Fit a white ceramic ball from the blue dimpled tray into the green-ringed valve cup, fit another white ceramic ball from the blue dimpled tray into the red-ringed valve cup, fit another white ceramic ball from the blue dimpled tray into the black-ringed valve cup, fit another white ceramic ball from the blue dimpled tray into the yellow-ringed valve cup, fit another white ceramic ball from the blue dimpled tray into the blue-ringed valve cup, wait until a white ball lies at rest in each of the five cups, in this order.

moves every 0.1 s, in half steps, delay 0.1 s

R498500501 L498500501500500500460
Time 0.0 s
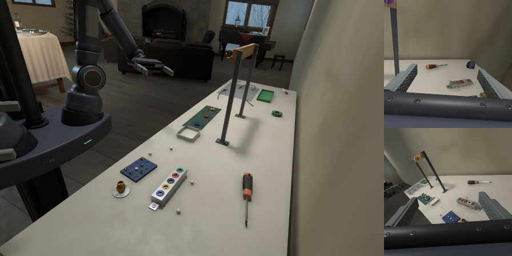C528 R421557333587507549543536417110e341489339 L472555453562507422423488438110e400485478

L508502494503500501460
L522504486506500504460
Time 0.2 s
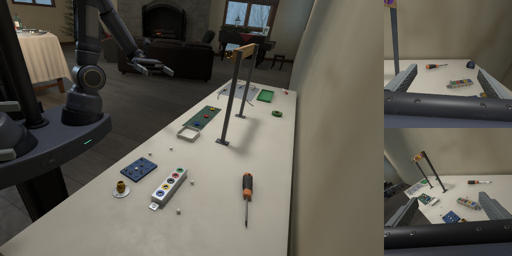C528 R421557333587507549543536417110e341489339 L473556453562508422423488438104e400485478

L540518470514498512460
R500498500 L554540453522496517460
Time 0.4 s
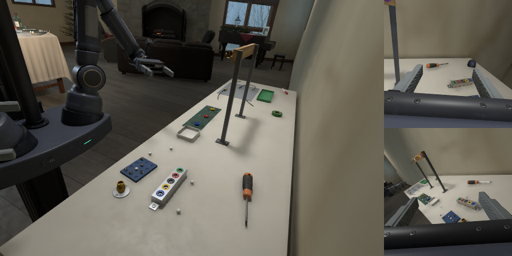C528 R421557333587507549543536417110e341489339 L477557450561513422423488437076e400485478

L555560446528496521460
L545572448532496524460
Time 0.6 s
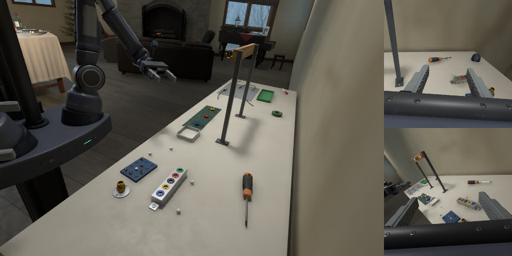C528 R421557333587507548543536417110e341489339 L483563444561525425425489435053e402486480

L534574453532494524473
L527576456532494524500
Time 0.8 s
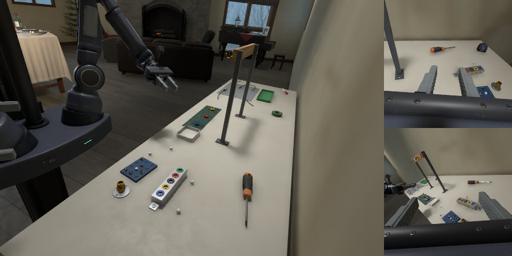C528 R421557333587507549543536417110e341489339 L487571439559539429427490433026e404487482

L522580458532496524500
L517580463532496524500
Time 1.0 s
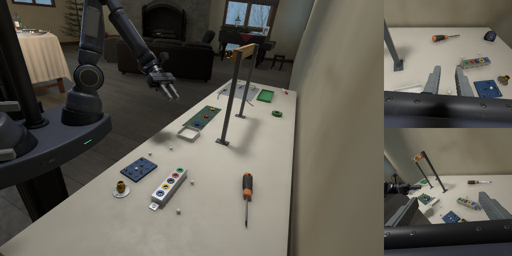C528 R421557333587507549543536417110e341489339 L490579434557551435428491431026e410488485

L514582461532496525500
L510584463534496525500
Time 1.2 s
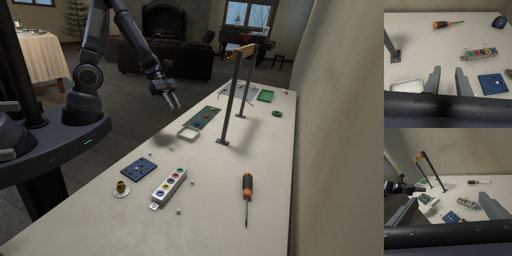C528 R421557333587507548543536417110e341489339 L492588430552563443430493429026e417491487

L508588466532496524500
L503592466531494522500e605546501
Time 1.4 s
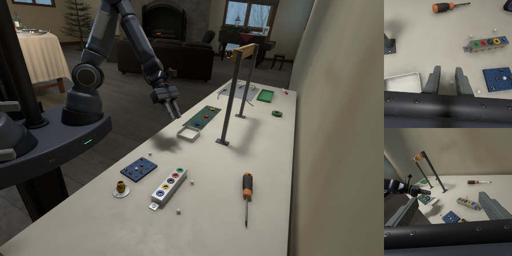C528 R421557333587507548543536417110e341489339 L493598426547574451432495427026e427494487

L496594469530496520500
L489590479527496519500
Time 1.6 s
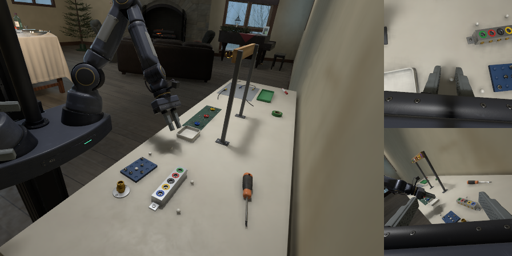C528 R421557333587507548543536417110e341489339 L493608423542582460433498426026e438500487

L486572487519498514500
L486544497509498507500
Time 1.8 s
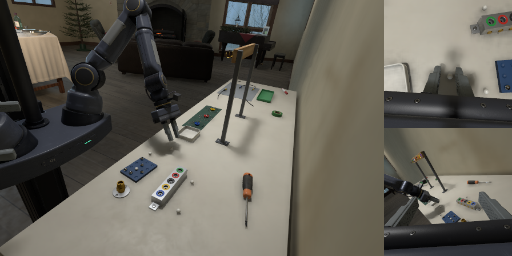C528 R421557333587507548543536417110e341489339 L492616421537587467434500425026e446504484

L488524503
hold
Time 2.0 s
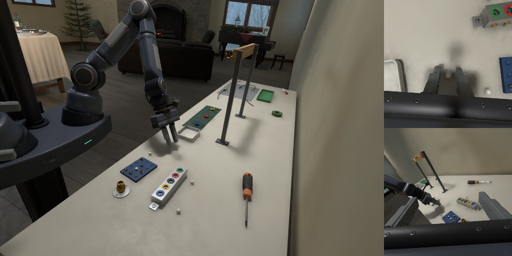C528 R421557333587507549543536417110e341489339 L491619421536588469434500425026e449506484

hold
hold
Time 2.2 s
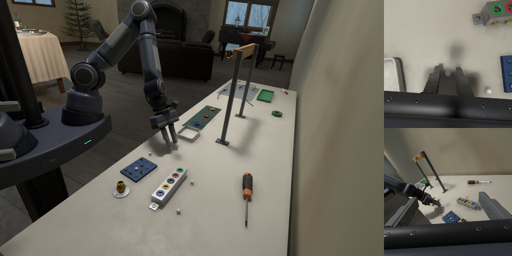C528 R421557333587507549543536417110e341489339 L490619421536588468434500425026e449507484

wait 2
L498498501
L496498502
hold
L498498501
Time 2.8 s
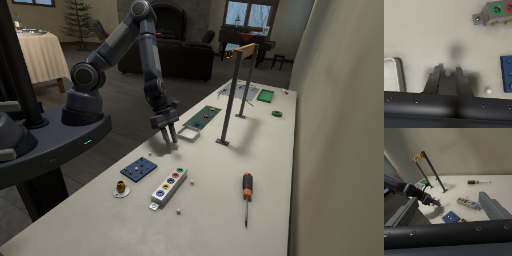C528 R421557333587507549543536417110e341489339 L490619421536588468434500425026e449506484

hold
hold
L499508498
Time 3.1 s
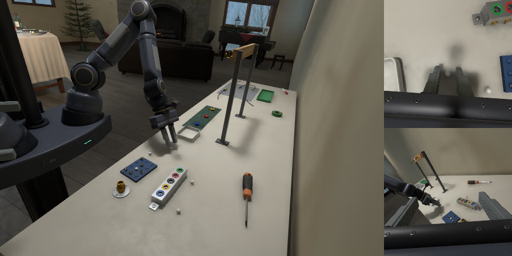C528 R421557333587507549543536417110e341489339 L490619421536588468434500425026e449506484

L500522496
L501528497
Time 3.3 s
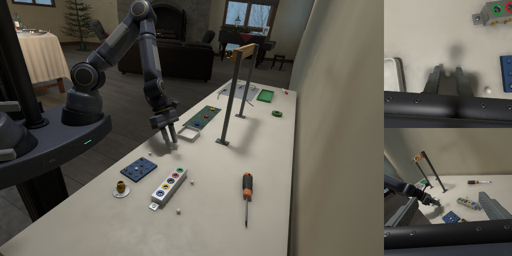C528 R421557333587507549543536417110e341489339 L490620421536588468434500425026e451509485

L499522498
L498512501500500500500
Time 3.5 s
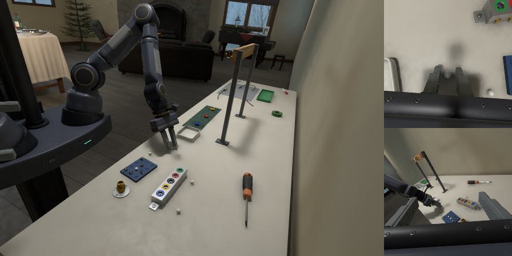C528 R421557333587507549543536417110e341489339 L491623421536588468434500425026e454511485

hold
hold
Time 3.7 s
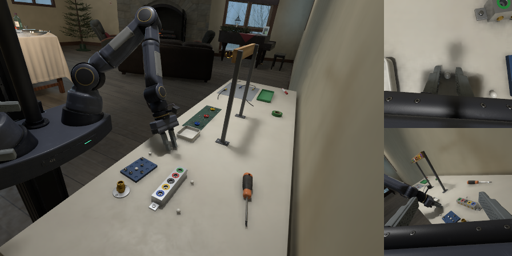C528 R421557333587507549543536417110e341489339 L491625421536588469434500425026e454512486

L498498501500500500483
hold
hold
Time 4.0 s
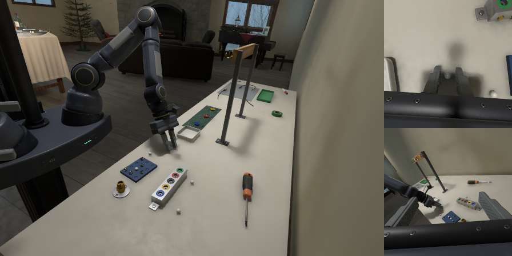C528 R421557333587507549543536417110e341489339 L491624421536588469434500425026e454512485

hold
hold
